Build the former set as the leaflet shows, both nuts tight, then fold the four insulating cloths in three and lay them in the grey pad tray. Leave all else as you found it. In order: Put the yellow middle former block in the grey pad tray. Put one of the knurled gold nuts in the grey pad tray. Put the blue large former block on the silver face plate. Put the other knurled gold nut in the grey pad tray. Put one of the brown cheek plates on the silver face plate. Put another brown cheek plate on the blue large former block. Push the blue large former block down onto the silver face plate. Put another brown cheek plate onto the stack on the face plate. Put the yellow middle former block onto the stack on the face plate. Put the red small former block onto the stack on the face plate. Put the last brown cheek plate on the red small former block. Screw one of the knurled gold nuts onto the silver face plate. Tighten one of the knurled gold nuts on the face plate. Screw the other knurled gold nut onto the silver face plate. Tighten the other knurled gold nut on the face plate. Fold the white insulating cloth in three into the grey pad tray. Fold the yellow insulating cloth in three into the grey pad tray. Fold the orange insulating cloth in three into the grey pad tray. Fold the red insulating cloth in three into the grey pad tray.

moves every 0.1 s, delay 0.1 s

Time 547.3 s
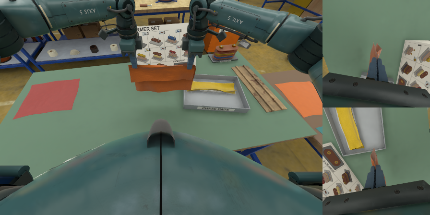C555 R530586362500600500496500400002e582535308 L471586364500600500504500600001e417525309 E500555

B507461490
B507462491
B507463491
B507464491
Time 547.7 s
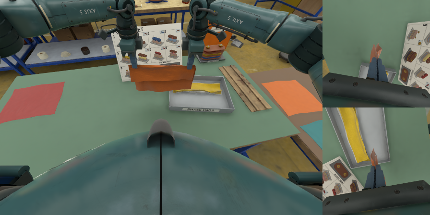C555 R530586362500600500496500400002e582535309 L471586364500600500504500600001e417525309 E500555

B507464491
B507465492
B507467493
B506469493
